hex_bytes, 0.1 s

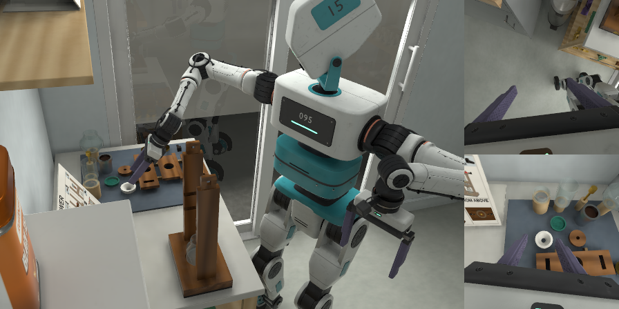R -321 951 1299, -56 83 -7, -13 0 99, 70. L 382 775 755, 0 100 0, -69 0 72, 128. Base. Camera 1042, 3 54 84, 100 -5 0

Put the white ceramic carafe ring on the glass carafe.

7EE81E862800800800734800800800800800800000800800800
